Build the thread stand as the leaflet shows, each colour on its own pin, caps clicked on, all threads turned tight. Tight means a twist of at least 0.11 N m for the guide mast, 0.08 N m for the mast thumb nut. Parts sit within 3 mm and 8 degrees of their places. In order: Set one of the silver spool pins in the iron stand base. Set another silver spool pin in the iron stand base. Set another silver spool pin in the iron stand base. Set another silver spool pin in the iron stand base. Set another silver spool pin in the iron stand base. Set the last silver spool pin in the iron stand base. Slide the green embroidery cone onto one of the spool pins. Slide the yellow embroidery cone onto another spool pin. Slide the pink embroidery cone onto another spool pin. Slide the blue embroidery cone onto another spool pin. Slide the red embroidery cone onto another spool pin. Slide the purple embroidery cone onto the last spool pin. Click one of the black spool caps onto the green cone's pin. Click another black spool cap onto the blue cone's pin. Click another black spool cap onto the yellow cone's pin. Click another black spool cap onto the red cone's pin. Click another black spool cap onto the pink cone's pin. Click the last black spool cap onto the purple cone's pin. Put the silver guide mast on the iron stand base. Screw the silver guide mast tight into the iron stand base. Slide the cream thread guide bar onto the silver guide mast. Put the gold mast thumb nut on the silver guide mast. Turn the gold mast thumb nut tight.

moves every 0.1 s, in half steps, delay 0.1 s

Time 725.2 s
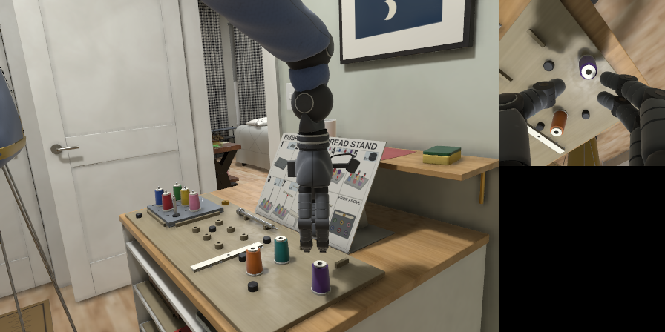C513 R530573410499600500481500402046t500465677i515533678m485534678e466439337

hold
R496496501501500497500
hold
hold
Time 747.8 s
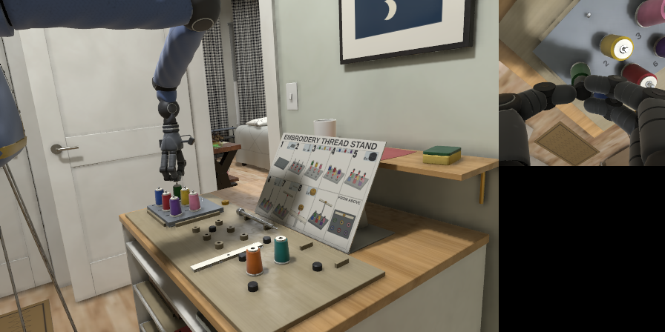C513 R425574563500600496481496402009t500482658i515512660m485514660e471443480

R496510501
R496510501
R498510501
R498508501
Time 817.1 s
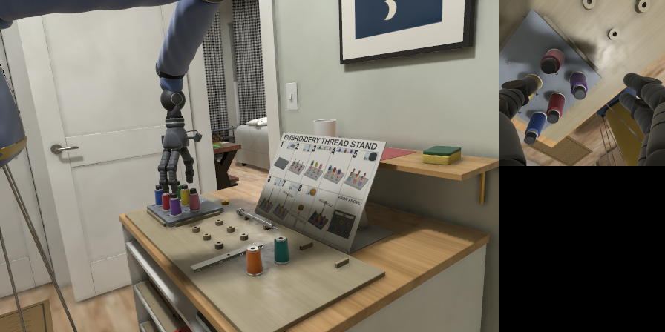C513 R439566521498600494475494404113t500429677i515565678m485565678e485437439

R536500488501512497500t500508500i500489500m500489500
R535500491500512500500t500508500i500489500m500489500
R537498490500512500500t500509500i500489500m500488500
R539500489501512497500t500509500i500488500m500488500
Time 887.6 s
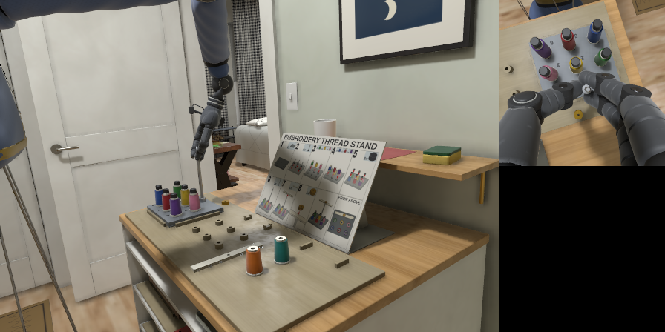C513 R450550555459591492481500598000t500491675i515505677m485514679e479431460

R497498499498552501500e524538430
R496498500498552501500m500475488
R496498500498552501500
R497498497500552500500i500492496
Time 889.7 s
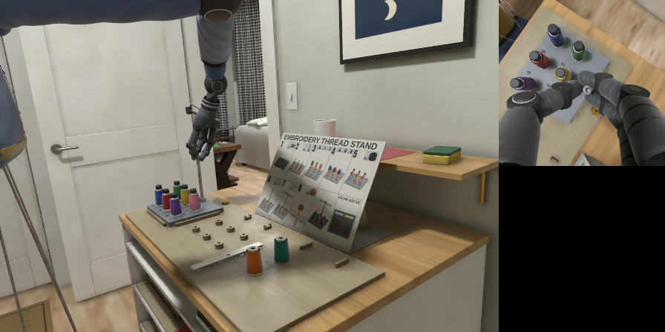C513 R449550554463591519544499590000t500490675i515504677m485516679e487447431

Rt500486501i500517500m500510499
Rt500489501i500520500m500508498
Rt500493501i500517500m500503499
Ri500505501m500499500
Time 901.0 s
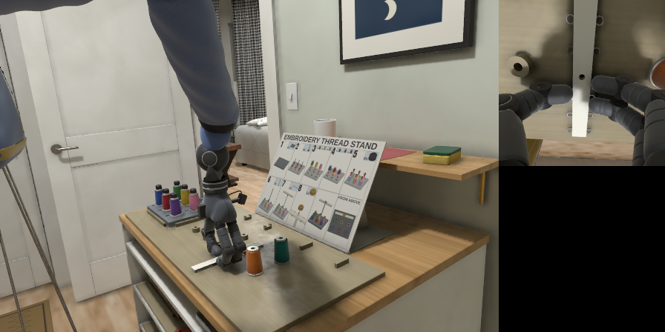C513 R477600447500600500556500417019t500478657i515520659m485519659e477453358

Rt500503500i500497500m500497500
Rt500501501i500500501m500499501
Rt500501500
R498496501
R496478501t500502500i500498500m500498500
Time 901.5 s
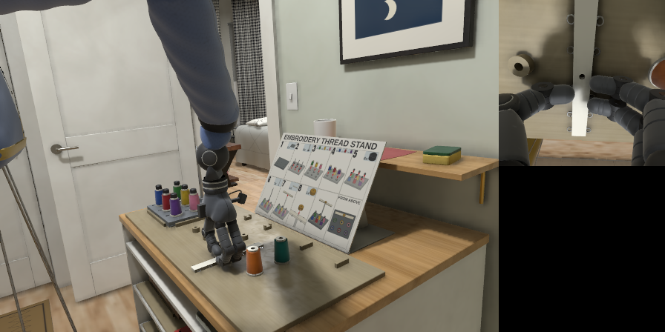C513 R477599447500600500556500417016t500480658i515518659m485518659e477453358

R496454501499502498500
R496422506499510498500t500502499m500497499
R494398511500520500500t500503499i500498499m500497499
R491390521500524500500t500502501i500498501m500498501e494450491
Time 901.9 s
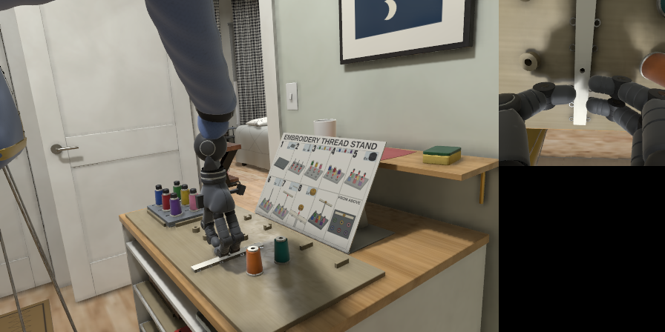C513 R477591448501600500553499415012t500481657i515517659m485516659e476449355

R492428518500518500500t500500501i500500501m500500501e499464498
R495472510
Rt500501500i500499500m500499500
Rt500500501i500499500m500500501
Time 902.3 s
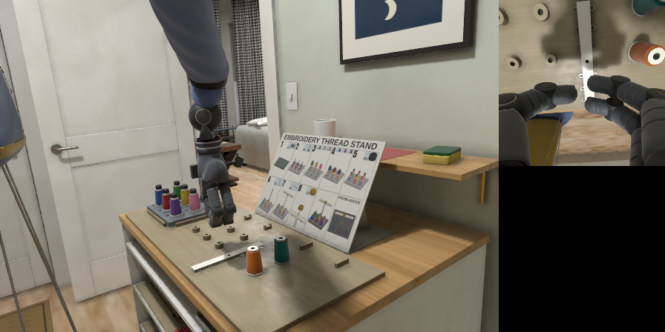C513 R476576450501600500542500409010t500483658i515516660m485515660e475442354

Rt500501500m500499500
Rt500498500i500502500m500503500
R501498502500518500500t500490500i500511500m500511500
R507500502500542500500t500489501i500512500m500512500
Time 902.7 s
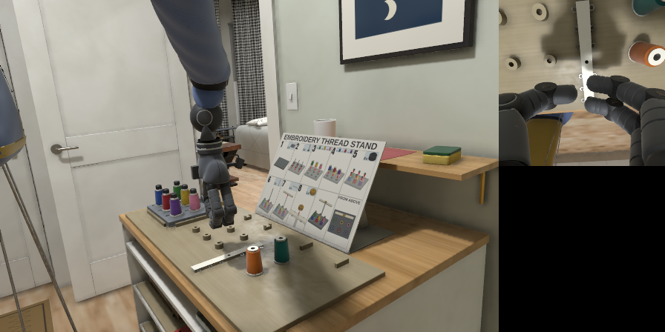C513 R476577450500600500543500410009t500483658i515515660m485515660e475442354

R510504503500556500500i500509500
R510506503499560498500t500496500
R507506502499560498500e501510502
R505506502500560500500
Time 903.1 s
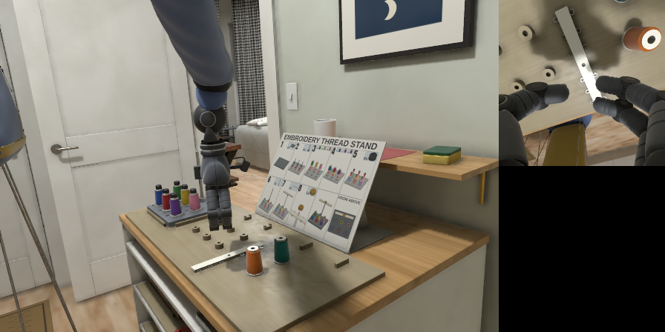C513 R478578450500600500508500400031t500472659i515526660m485526660e475444354

R503506501500560500500
R502508499500560500500
R503508501499560498500
R501508502499560498500e500512500
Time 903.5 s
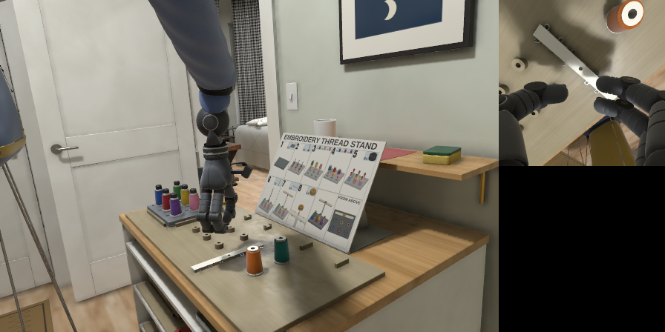C513 R479580450500600500465500406032t500472658i515526660m485527660e475447353

R499508503500560500500e500508500
R499506503500560500500
R501506502500560500500
R500508500499558498500
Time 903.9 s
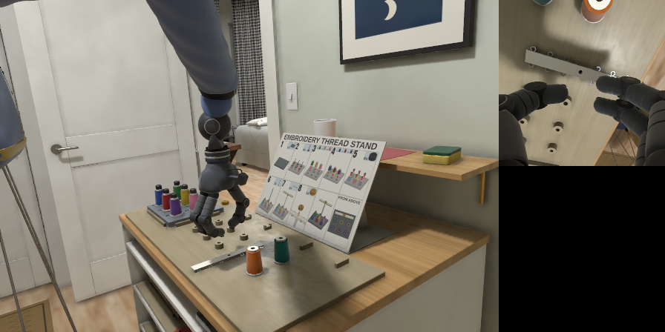C513 R480582451500600500429500430032t500472658i515526660m485527660e475449354

R498510501497558499500
R499508503500560500500
R499508503500560500500e498512494
R499508498500560500500e497512497
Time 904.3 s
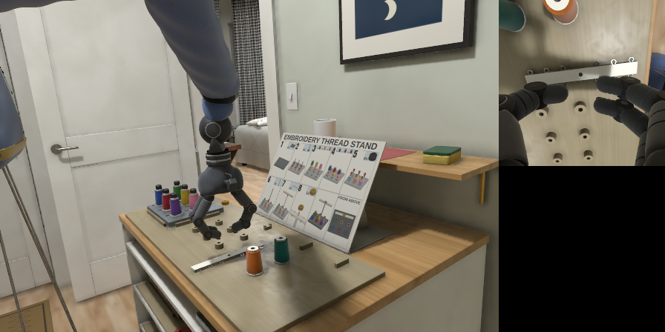C513 R480584451500600500406500466032t500472658i515526660m485527660e475452354

R500506500499560498500e498512501
R498508501500560500500
R496508501500560500500
R498508501500560500500
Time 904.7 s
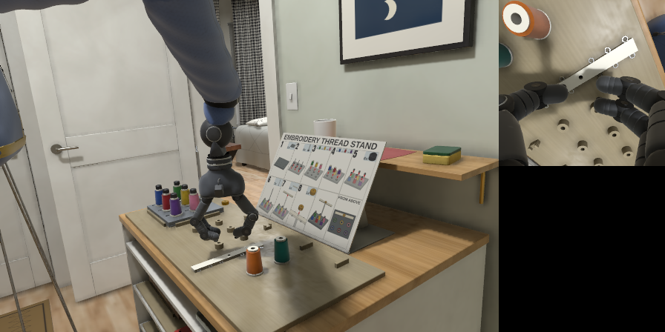C513 R480587451500600500400500510032t500472658i515526660m485527660e475455354

R498510501499558498500e499510496
R498510501499560498500
R498508501500560500500
R498510501500560500500
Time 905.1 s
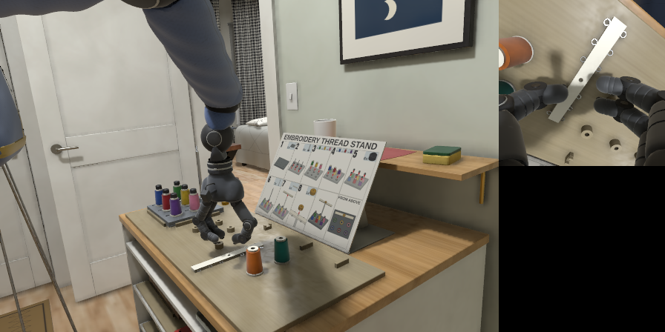C513 R481589450500600500414500551032t500472658i515526660m485527660e475457353

R498514501500554500500
R498518501500546500500
R498512501500530500500
hold
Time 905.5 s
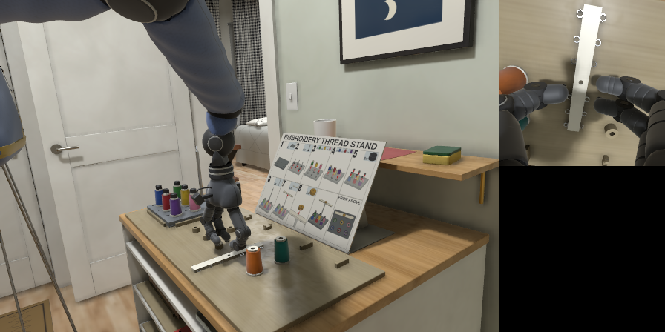C513 R481592451500600500440500580032t500472658i515526660m485527660e474461353

hold
R496498501
R496500501
R497504503e503498507
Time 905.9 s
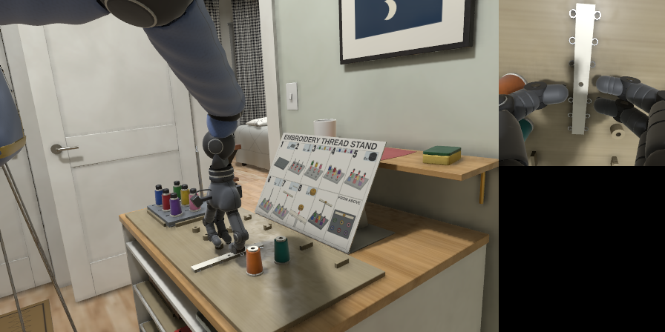C513 R481593450500600500445500583032t500472658i515526660m485527660e474462353

R497506503e502500506
R497508503499500498500
R496510501
R498508501
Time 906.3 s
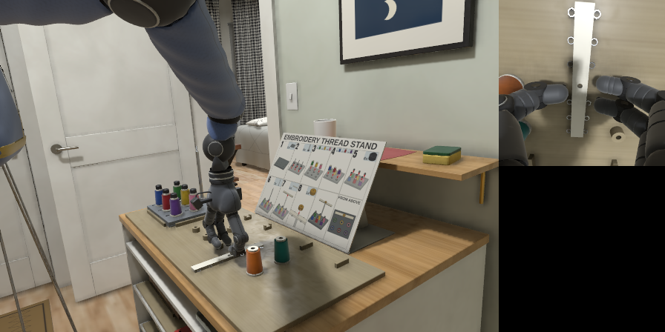C513 R481595451500600500444500583032t500472658i515526660m485527660e475462354

R498508501
R498508501
R498510501
R498510501
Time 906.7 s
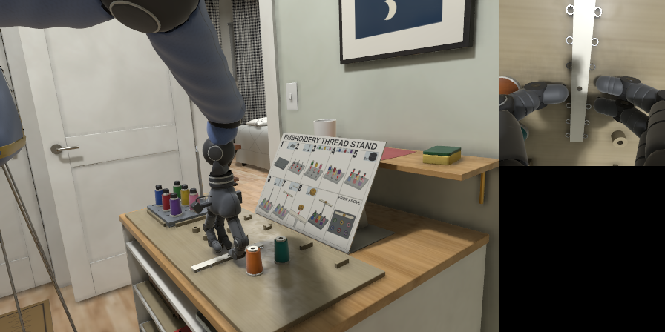C513 R481598451500600500445500583032t500472658i515526660m485527660e475464355

R496508501
R496506501
R497496499
hold
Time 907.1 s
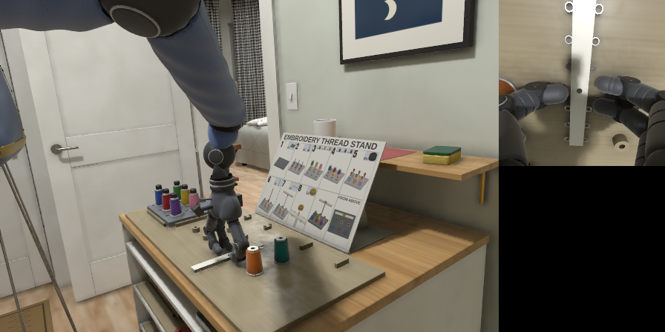C513 R481600451500600500445500583032t500472658i515526660m485525659e475465355

hold
hold
hold
hold
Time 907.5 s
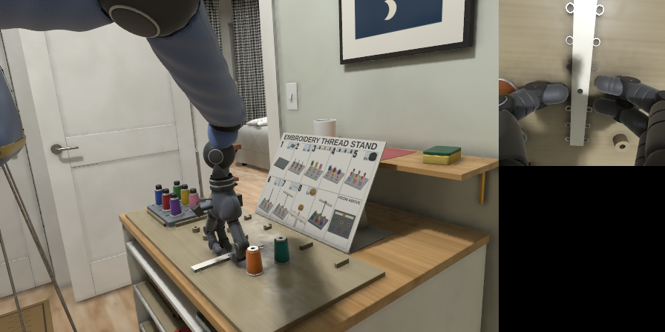C513 R481599451500600500445500583032t500472658i515526660m485526660e475465355

R496498501t500509500i500493500m500493500
R494498502t500513500i500488500m500488500
Rt500508500i500492500m500492500
Rt500500499i500500499m500500499
R498498501t500500498i500501499m500501499
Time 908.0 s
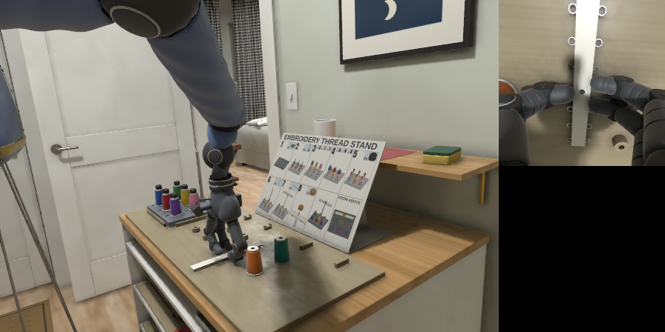C513 R480599451500600500444500583016t500480659i515519661m485519660e475465355

Rt500502498i500499499m500499499
hold
hold
Rt500502500
hold
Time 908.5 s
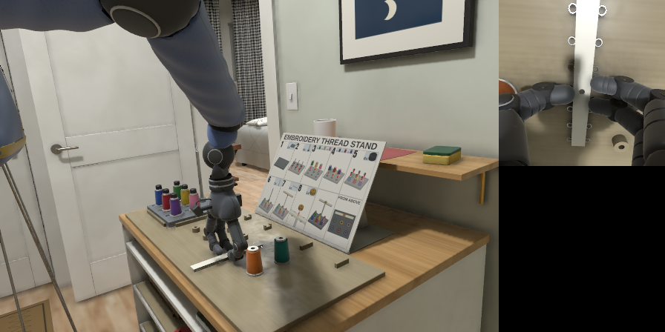C513 R480599451500600500444500583016t500481658i515519660m485519660e475465355

Ri500498499m500498499
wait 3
Ri500498500m500498500
R498492501
R498484501t500502499
R498474501t500503499
R496466501i500498499m500498499
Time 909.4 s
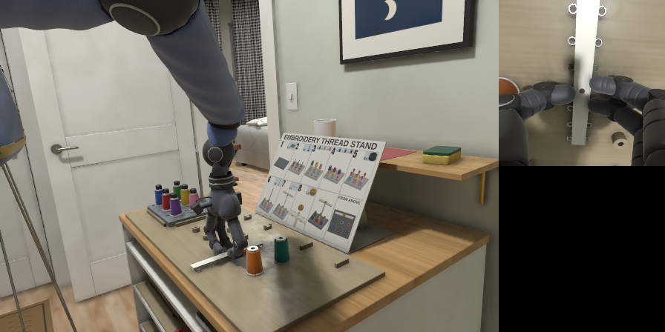C513 R480597451500600500444500583015t500481658i515518660m485518660e475464355

R496444501500496500500t500504498i500497499m500497499
R495424504500490500500i500496499
R494402511500482500500t500505497i500496498m500496498e501448491
R492392518498472501500i500495498
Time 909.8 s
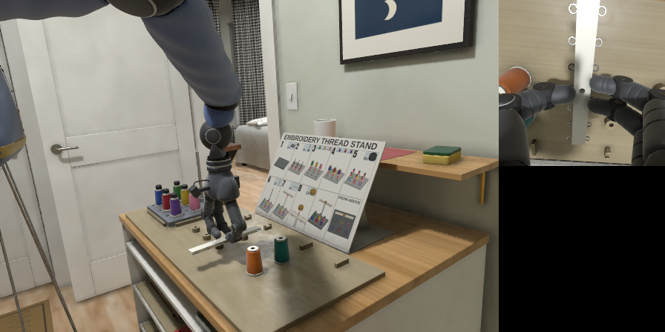C513 R480585451501600500441500580015t500481658i515518660m485518660e474459352

R489388532498466501500t500506497m500495498
R483392543499464503500
R475402557499460503500e519450542
R472408571498458501500e525450559
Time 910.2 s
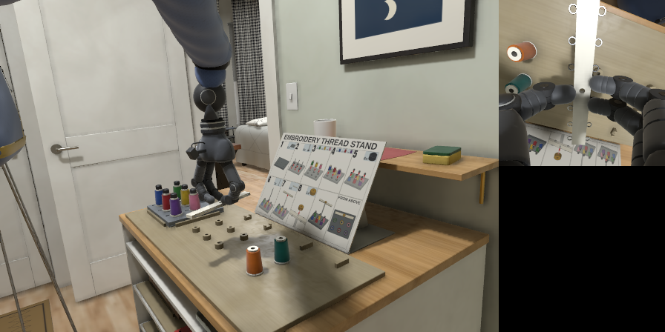C513 R478563458501600501423500564015t500481658i515518660m485518660e476448354

R468420582498458501500e528454577
R464428589498456501500e529456583
R462438595498456501500e526428599
R459448598498456501500e519396613
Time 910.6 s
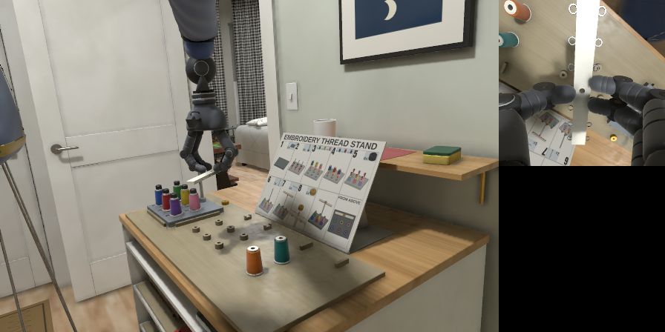C513 R471547475501600500407501537015t500481658i515518660m485518660e481437369

R460452600500454500500e508380617
R458458600501454502500e503408611
R458466600501454502500
R459474602501454502500
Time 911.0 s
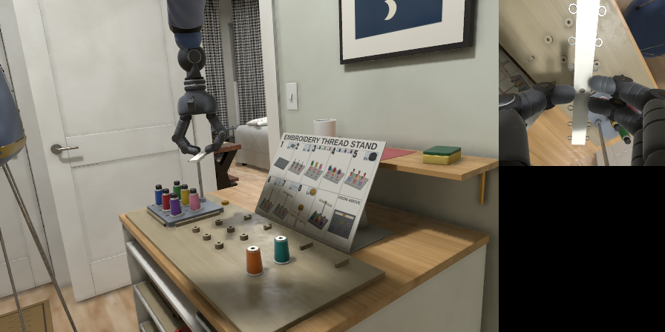C513 R463539496500600499400500505015t500481658i515518660m485518660e484416395

R460478606501456502500e499484608
R458480607500456500500e496484609
R456482607502458499500e491484607
R455486608502460499500
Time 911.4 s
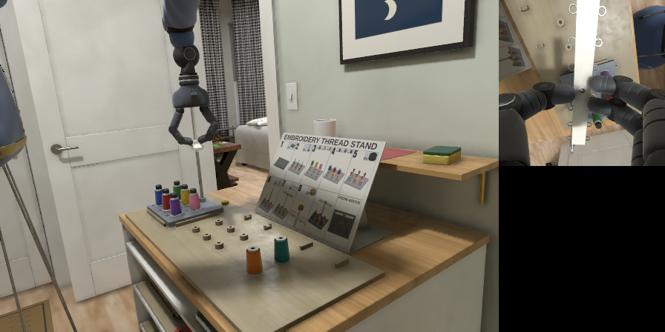C513 R455535517500600499404500472015t500481658i515518660m485518660e483411419

R456490607502460499500
R456494607501462502500
R458498605501466502500e476498602
R461504597502470499500
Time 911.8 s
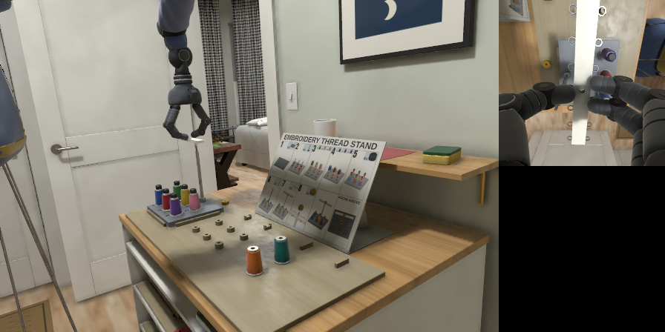C513 R446533540500600499415499447015t500481658i515518660m485518660e480409442

R471520567502478499500
R483534534502486499500
R494526511t500507497i500494498
hold
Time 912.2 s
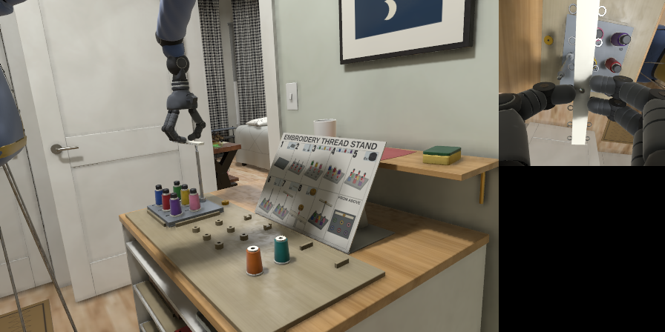C513 R441539552500600499424499435015t500481658i515518660m485518660e476411458

hold
R496498501
hold
hold
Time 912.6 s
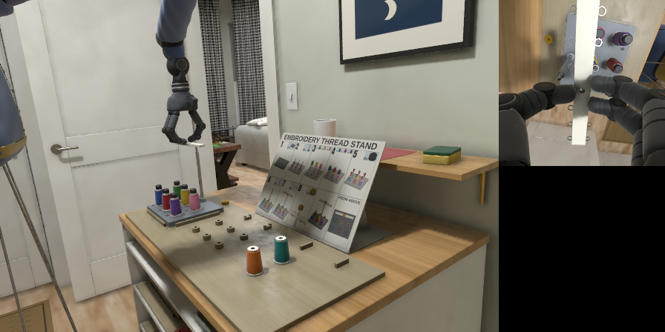C513 R441539552500600500424500435014t500481659i515518661m485518660e476412459

hold
hold
hold
R499498503
R504500505
